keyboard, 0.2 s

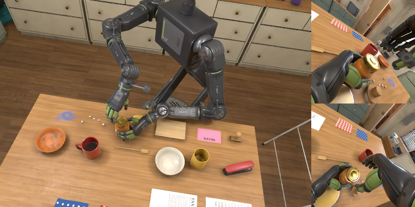R -97 965 646, -1 100 1, -55 1 -84, 73, tips 14 3 124, 21 90 125, 4 91 125, -13 90 122, -27 89 109. L -97 1069 642, -96 24 14, 14 -3 99, 59, tips 12 -11 123, 22 -84 126, 5 -87 125, -12 -89 122, -28 -102 103. Camera 1126, 6 80 60, 100 -7 0

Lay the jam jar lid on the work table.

R> d4 f15 s3 e1 L> d1 s1 x15
